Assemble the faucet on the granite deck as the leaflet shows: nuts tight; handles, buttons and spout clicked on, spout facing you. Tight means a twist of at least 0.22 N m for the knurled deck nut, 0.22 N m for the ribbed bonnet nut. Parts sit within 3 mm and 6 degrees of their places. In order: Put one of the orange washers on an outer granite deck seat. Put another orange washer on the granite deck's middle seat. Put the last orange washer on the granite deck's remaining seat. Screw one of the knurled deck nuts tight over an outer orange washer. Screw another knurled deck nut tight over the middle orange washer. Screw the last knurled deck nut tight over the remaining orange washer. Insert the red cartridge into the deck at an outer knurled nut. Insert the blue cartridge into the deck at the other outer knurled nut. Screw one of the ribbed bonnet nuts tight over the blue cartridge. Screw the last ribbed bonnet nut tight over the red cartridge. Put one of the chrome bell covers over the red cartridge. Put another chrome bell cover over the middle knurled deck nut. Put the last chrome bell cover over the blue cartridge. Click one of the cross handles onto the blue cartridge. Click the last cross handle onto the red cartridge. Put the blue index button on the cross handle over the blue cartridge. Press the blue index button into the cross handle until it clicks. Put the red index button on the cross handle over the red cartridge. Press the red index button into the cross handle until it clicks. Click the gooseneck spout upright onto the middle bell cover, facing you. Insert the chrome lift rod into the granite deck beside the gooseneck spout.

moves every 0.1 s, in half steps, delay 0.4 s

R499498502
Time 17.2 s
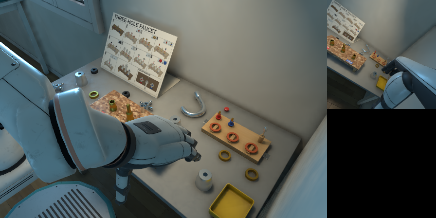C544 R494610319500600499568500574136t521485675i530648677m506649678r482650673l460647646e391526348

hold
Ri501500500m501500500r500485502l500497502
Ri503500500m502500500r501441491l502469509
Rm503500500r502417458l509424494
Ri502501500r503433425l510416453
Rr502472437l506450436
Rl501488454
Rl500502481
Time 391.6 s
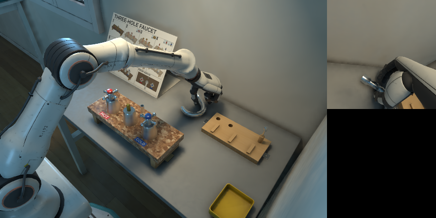C544 R544682453497600507595500530039t522536677i534597678m509597678r486557594l469555584e446576370

R499506497
R499506497
R498504499
R498506499
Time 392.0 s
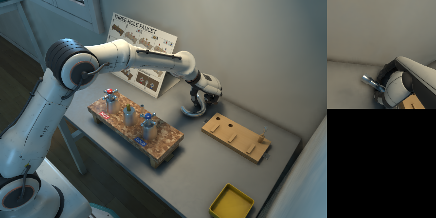C544 R544684454497600507595500530039t522536677i534597678m509597678r486557594l469555584e446577370

R498508499
R498498499
Rm500502501
hold
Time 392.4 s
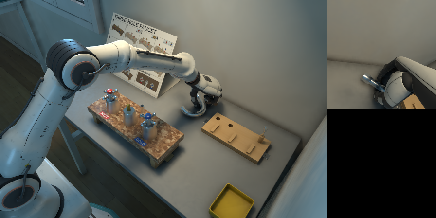C544 R544685454498600508595500530039t522536677i534597678m509596677r486557594l469555584e446577370

hold
R499498497m500501501
hold
Rt500504500i499494500m500496501
Rt500505500m500495500
Rt500505500i500494500m500494500
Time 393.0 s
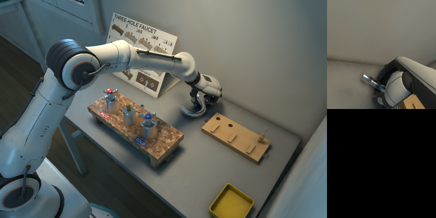C544 R544685454498600507595500530039t522536677i534597678m509597678r486557594l469555584e446578370

Rt500504500i500494500m500494500
Rt500504500i500494500m500495500
Rt499504500i500493500m500494500
Rt499504500i500493500m500494500
Rt500499500i500499499m500495500
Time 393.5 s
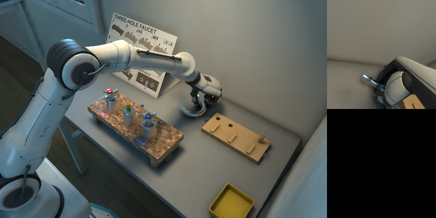C544 R544684454498600507595500530029t522541677i533591678m509592678r486557594l469555584e446577370

Rt500505499i499495498m500498499
Rt501520494i498489496m500493496r500500497l501501498
Rt503533488i497483494m499487493r500500496l501501496
Rt504538485i496480492m499484492r500500496
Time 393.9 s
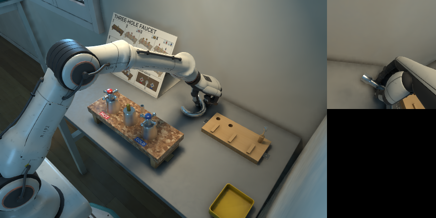C544 R544684454498600508595500530020t521544677i534585679m509585678r486557594l469555584e446577370

Rr500500496l501501496
Rt504536486r500500496l501501497
Rr500500496l501501497
Rr499501496l500501497
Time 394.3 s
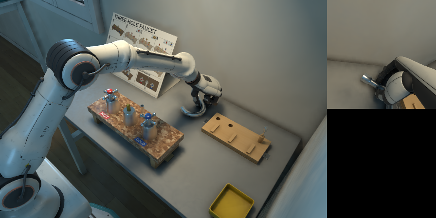C544 R544685453497600507595500530017t522545676i534584678m509584678r486557591l470556582e446577370

hold
R498490499r500501496l500501497
R498470499
R496454498496498498500i497480493r500501497l500501497
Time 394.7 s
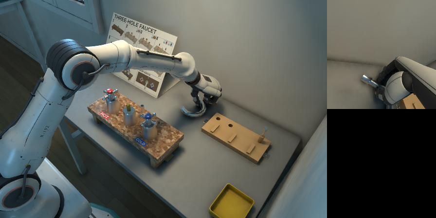C544 R544685453497600508595500530016t522546676i533583678m509584677r486557586l470557578e446577370

R492450498491496496500
R480454495483494494500r499502499
R462452486475494492500
R448448479469492490500
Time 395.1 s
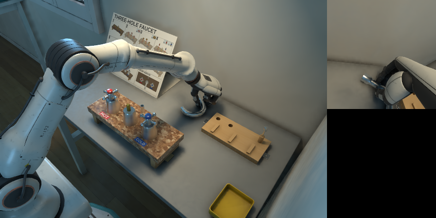C544 R544683453497600508595500530016t521545676i533583678m509584677r486558582l470559574e446577370

R435446473466488488500r500502499
R432448471464488487500
R432450471465488485500
R432452471465488485500
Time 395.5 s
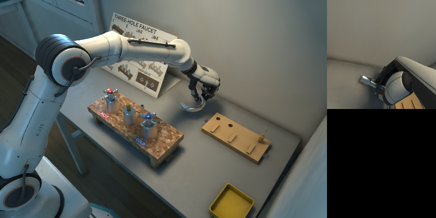C544 R540673451502600496594499534016t521545676i534582678m509584677r486560580l469560572e441573369

R430452470465490485500
R428452469465490485500
R427454467465490485500
R427454467466490483500
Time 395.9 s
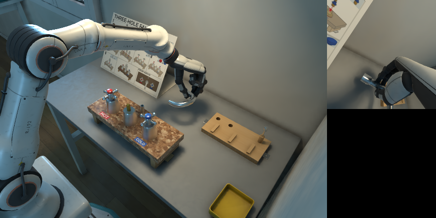C544 R529663445513596476591498541016t521545676i534582678m509584677r486561579l469560572e429565366

R429454468466490483500
R429456468467490482500
R430458466467490482500
R431458464467490482500
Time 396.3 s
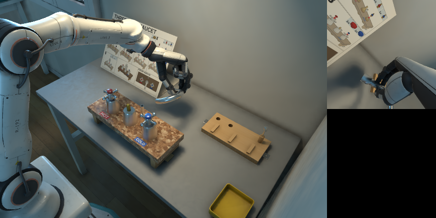C544 R513651437530583454586497550016t521545676i534583678m509584677r486561579l469560572e419560361

R431456464468490480500t505537486
R431458464469490478500
R429458463469492478500
R429460463469492478500
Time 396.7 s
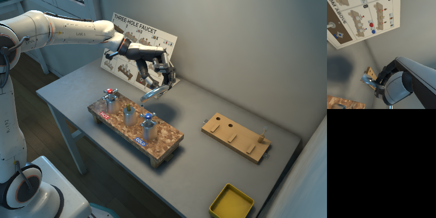C544 R498641429546565440581496559016t521545676i534583678m509583677r486561579l469560572e410556356

R430462461469492476500
R434464461471492477500
R443470466475494479500
R453480473479496483500
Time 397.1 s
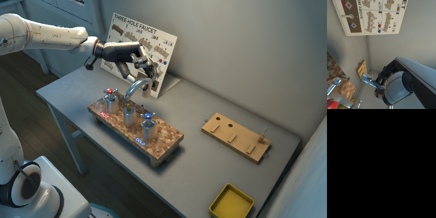C544 R484631421562542433575496566016t522545677i534583679m509583677r486561579l469560572e404554349

R469496481484498488500
R484510488488500492500
R495522493492502494500
R499522497495500497500
